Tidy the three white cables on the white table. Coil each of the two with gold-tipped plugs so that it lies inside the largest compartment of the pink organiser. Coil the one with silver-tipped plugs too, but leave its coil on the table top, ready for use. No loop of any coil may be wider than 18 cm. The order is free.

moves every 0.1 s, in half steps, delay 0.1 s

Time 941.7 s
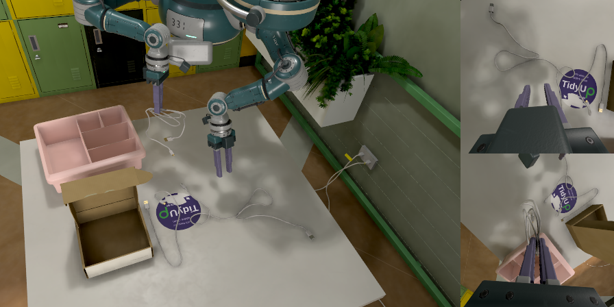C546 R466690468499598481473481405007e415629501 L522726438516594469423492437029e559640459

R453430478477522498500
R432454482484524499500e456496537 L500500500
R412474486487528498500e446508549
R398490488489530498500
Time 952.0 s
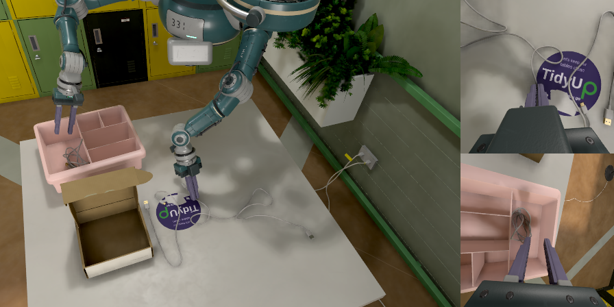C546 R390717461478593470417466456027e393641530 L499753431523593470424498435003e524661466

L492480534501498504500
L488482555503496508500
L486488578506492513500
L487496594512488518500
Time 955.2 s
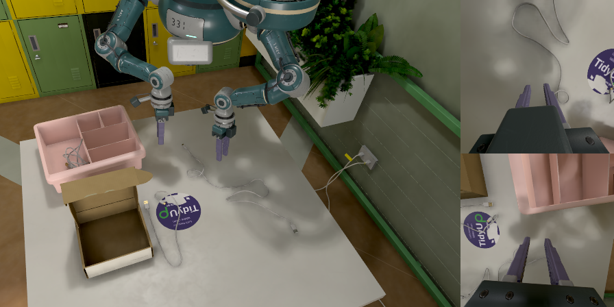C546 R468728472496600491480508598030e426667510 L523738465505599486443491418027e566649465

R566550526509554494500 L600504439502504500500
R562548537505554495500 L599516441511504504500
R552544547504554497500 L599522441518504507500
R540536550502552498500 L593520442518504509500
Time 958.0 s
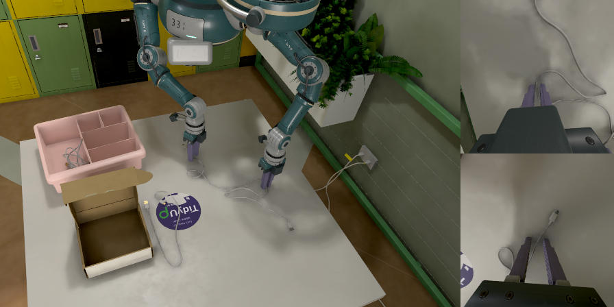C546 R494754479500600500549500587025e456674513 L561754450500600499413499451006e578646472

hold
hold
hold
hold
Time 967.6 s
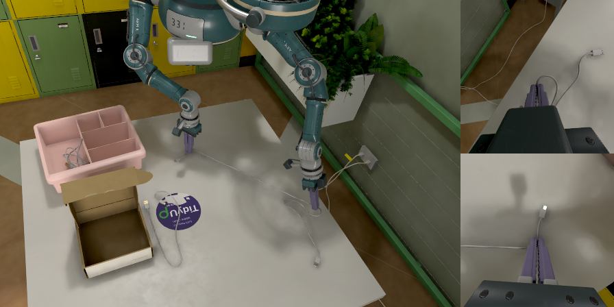C546 R490754486500600500411500545003e445673512 L600746424530594482451500413003e577648472

R494502503502394502500 L495498505
R494502501502396502500 L493498505500500502500
R496500503500396502500 L495498505
R494500503500396502500 L493500505
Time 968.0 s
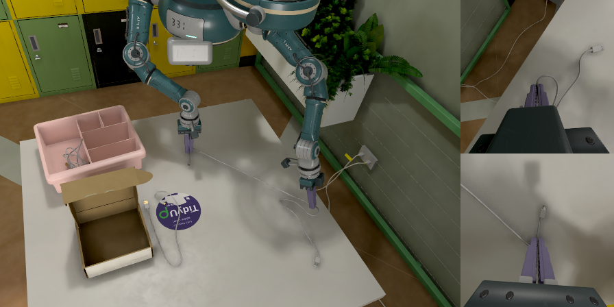C546 R490754486501600500404501472003e444670508 L598745426529594483451500413003e578647472

R492502503500394502500 L493500505500500500500
R492502503502394502500 L493498505
R494502503503400504500 L495498505500500502500
R494502503501436504500 L500500502
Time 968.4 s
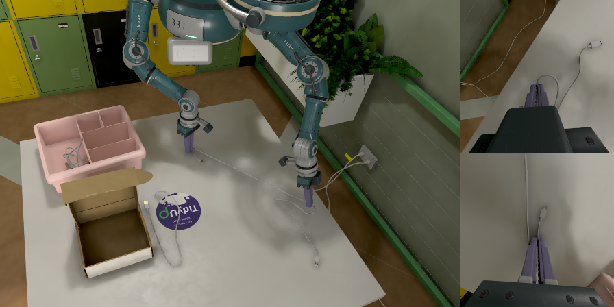C546 R490754486501600499449500414003e445667505 L595745427528595484451499413003e578646472

R494502503500474502500
hold
L506498499
hold
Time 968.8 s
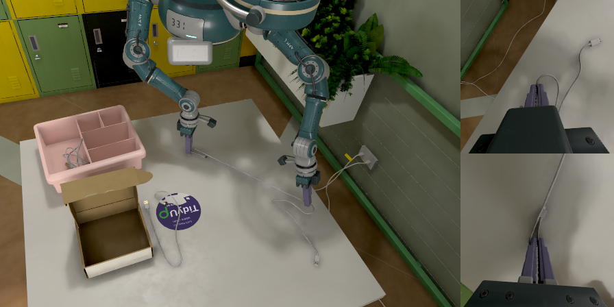C546 R490754486501600499475500403003e445665504 L594746427527595484451499413003e579646472

hold
R492502503500500502510 L498500502
R492502503500500502527 L491500508502498500500
R494500503500498502500 L489500508
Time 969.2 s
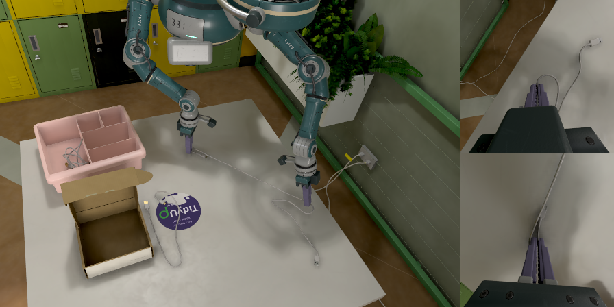C546 R490754486501600499475500403003e445665504 L594746427527595484451499413003e579645472

R498500500502494502539 L491500506500500502500
R498500500502492502500 L493500505
R500500502500490500537 L491500506500500502500
R500500502500486500500 L489500506502500502500
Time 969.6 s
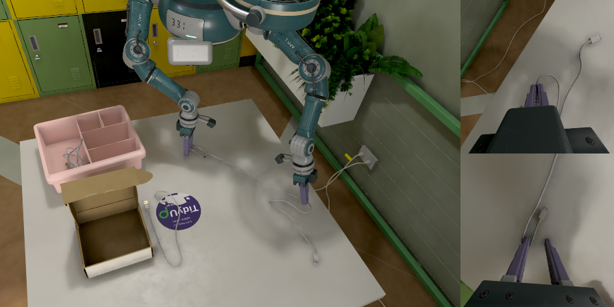C546 R489754486500600500478500402036e445665504 L592746429526595485451499413003e579645473

R498502500500482500533 L489500506
R500500500500476500500 L485500507500500502500
R498500500500468502500 L483500509501500504500
R498500500500452502500 L482500512503500504500
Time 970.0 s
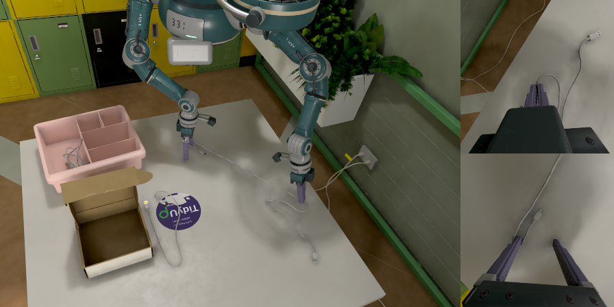C546 R489754486500600500490500400072e445665504 L589746431525596486451500413003e580644473

R500500500500438500500e500500500 L482502512503500504500
R500500500500414500500 L478502512503500504500
R498500502500398500500e498500500 L478502512503500504500
R498500500500390500500 L481500510
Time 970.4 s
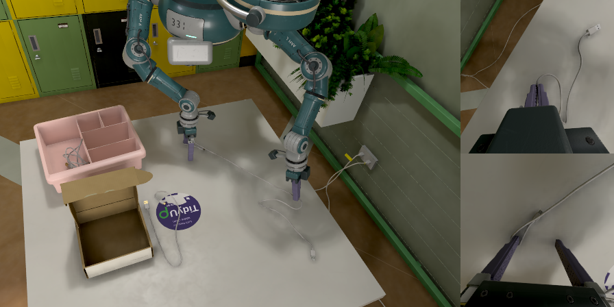C546 R489754486500600500535500406077e446664503 L584746433522597487451500413003e580644473

R496502503500386502500e498502502 L485500509500500502500
R496502501500386502500 L489500506500500502500
R496502503500386502500e498504502 L487500508501500504500
R496500501500386502500 L479500510503500504500
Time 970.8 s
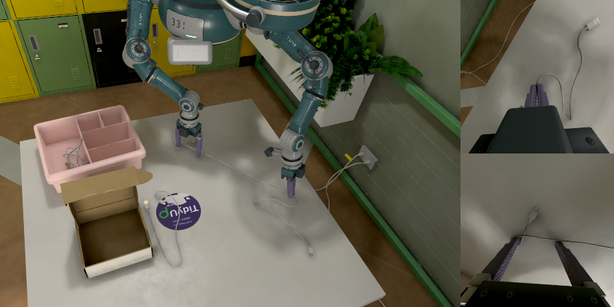C546 R489754486501600500592499461077e446664503 L580746435520597488451500413003e581643473

R496500503500386502500e498504502 L474502515503500504500
R496500501500386502500 L468502516503498506500
R494502503500386502500 L465502521503498506500
R494502503500384502500 L463500521503500506500
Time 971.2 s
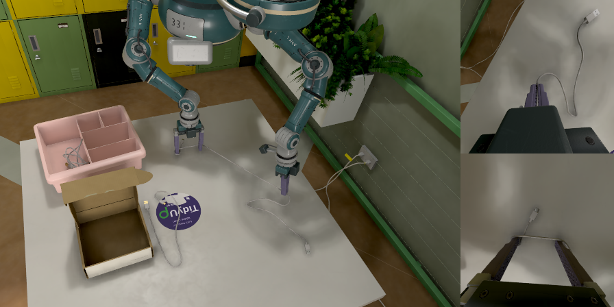C546 R490754486501600499591499541077e446664503 L574746439516598491451500413003e581643474

R494502503500392502500 L465500519503500506500
R495502505501430504500 L480500512
R492502503501470504500 L496500503500500500500
R494502503502492502500
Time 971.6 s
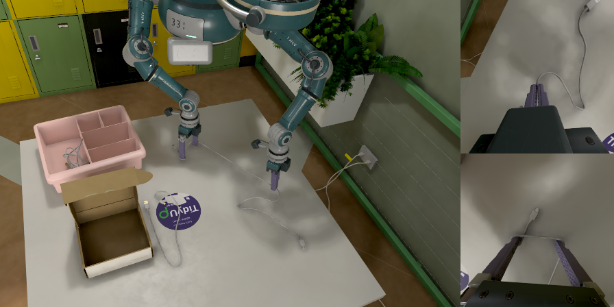C546 R490754486501600499544500590076e447661501 L566747443511599493451500413003e581643473

hold
hold
hold
R495502505500510502500 L506500497
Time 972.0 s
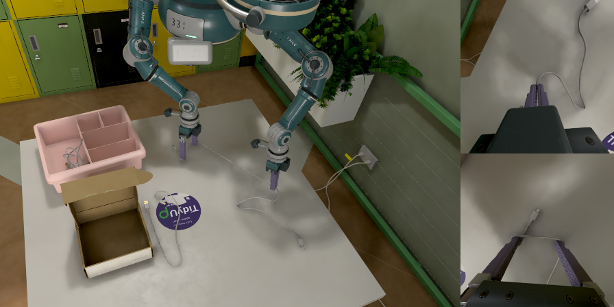C546 R490754486501600500542500591076e447661501 L566747443511599494451500413003e581643474

R495502505500524502500 L504500497
R495500505500530502500
R496500503500530502490 L502502500500500500500
R498500498500522500490 L500510500
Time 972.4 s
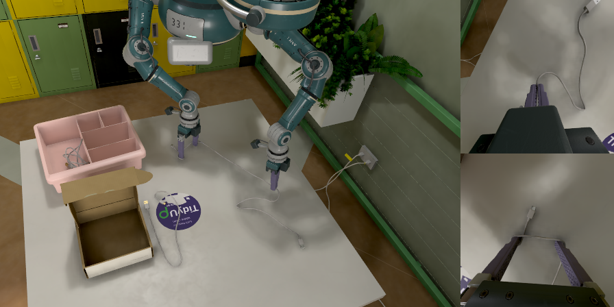C546 R489754486500600500553500585076e447661501 L566747443511599493451500413003e581643473

R497500496500510500490 L500520500
R497496496 L500522500
R500492498 L500520500
R500486500
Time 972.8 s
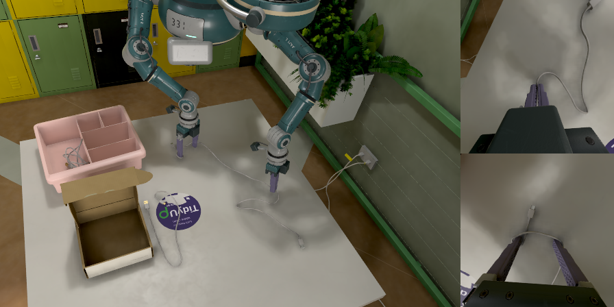C546 R489754486499600500563501577066e447661501 L567750443511599493451500413003e579645473

R500478500
R500470500 L500500500
R500466500
R500468500
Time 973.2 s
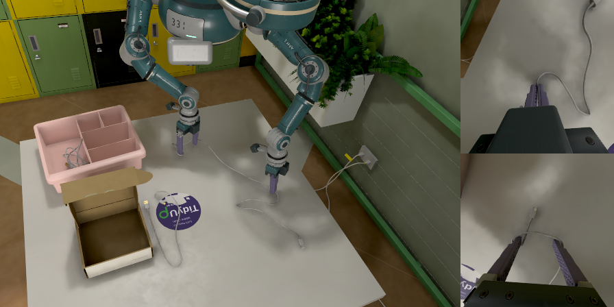C546 R489750486500600499563501578066e445659500 L567751443511599493451500413003e578646472

R500476500
R500486500
hold
hold
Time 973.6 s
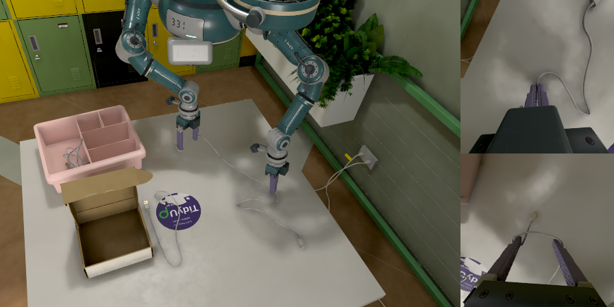C546 R489745486500600500563501578066e443655498 L567751443511599493451500413003e578646472

hold
hold
R500502500500500500486
R495514495
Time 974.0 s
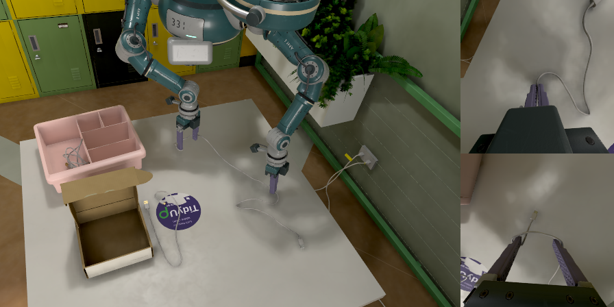C546 R489744486500600500563501577066e443655498 L567751443511599493451500413003e578646472

R490526490500500500490
R490528488500500500490
R490524488500500500490
R492514491500500500490
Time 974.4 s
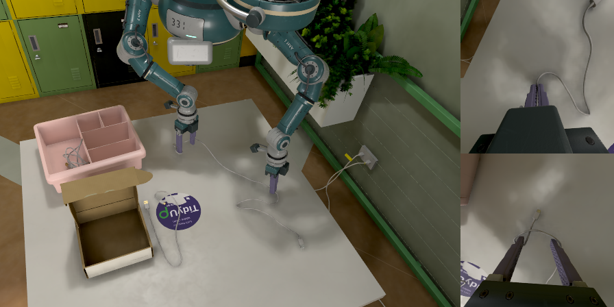C546 R487749484500600500563500577056e444658499 L567751443511599493451500413003e578646472

R497504496500500500490
R500494500500500500490
R502486500500500500490
R500478500
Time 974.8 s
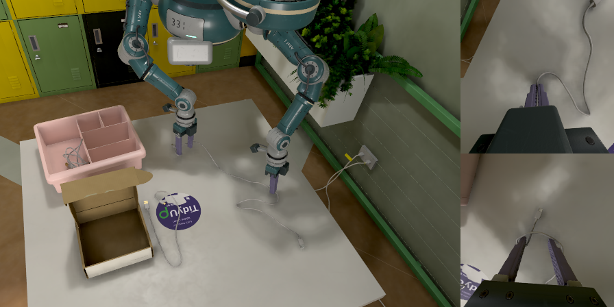C546 R486750483500600500563500577046e444658500 L567751443511599493451500413003e578646472

R500472500
R500472500500500500491
R500478500
R500488500500500500503
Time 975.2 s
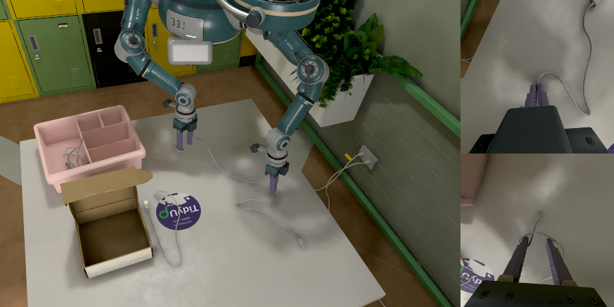C546 R486745483500600500563500577037e442655498 L567751443511599493451500413003e578646472

hold
hold
hold
hold
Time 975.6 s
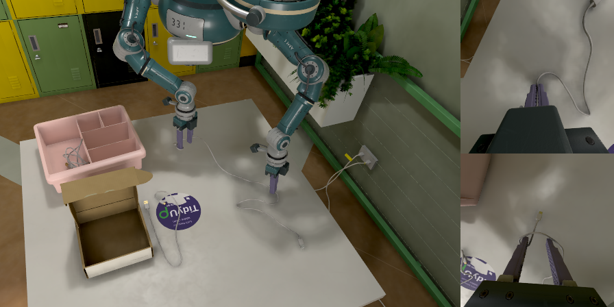C546 R486743483500600500563500577037e441654498 L567751443511599493451500413003e578646472

hold
hold
R493498505500544500500 L500494500
R483498509500588500500e472516511 L500488500
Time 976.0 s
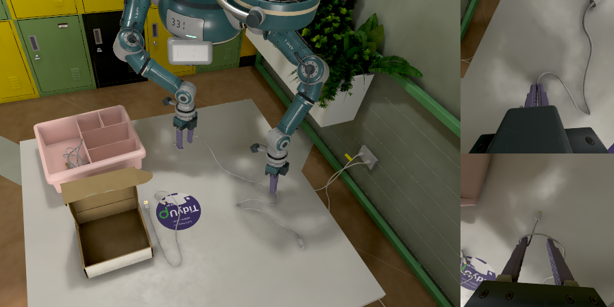C546 R486743483500600500563500577040e441654498 L567751443511599493451500413003e578646472

R480498512500604500500 L500484500e506488501
R480498514500604500500 L500482500e506486501
R482496513500606500500 L500482500e506484501
R482498513500608500500 L500482500
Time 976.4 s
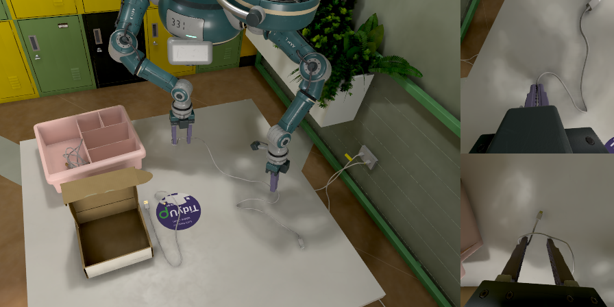C546 R483743485500600500598500519040e436657500 L567748443511599493451499413003e580644473

R480498512500608500500 L500484500
R482498512500608500500 L500486500
R489498508500606500500 L500492500
R496500503500608500500
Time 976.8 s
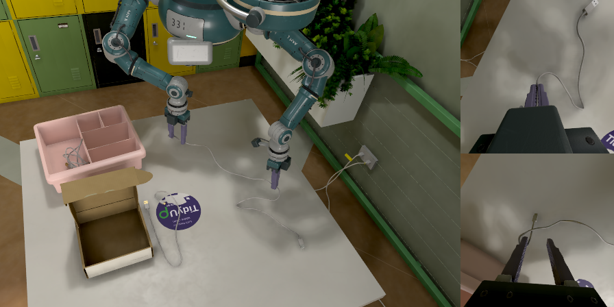C546 R478742488500600500583500444040e430661504 L567745443511599493451500413003e581641474

R500500500498606500500 L500500500
R500500500498606500500
R500500500500606500500
R500500498500604500500
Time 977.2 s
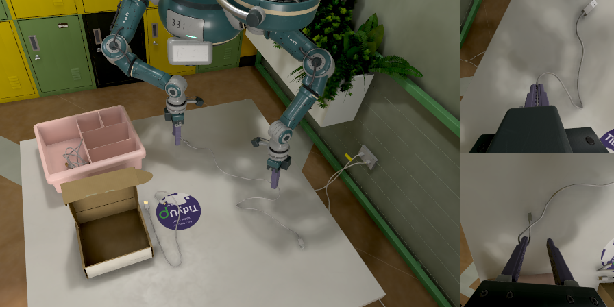C546 R478742488500600500527500404040e429666509 L567744443511599493451500413003e582641474

R500500500500606500500
R500500500498600500500
R500500500498562500500
hold
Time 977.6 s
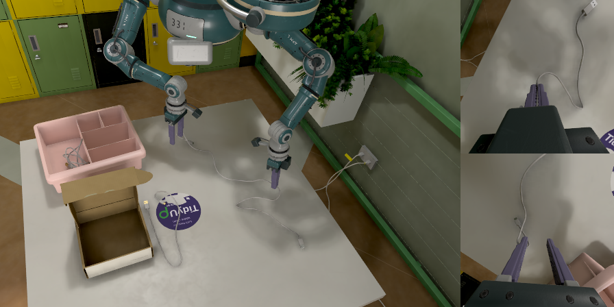C546 R478742488500600500445500417040e429671513 L567744443511599493451500413003e582641474

R500502500500504500500
hold
R500500500
hold
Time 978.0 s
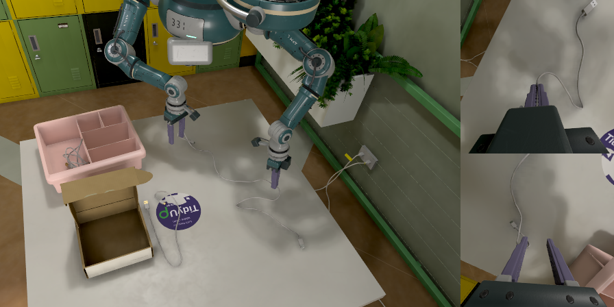C546 R478742488500600500436500423040e430672514 L567744443511599493451500413003e582641474

hold
hold
hold
hold
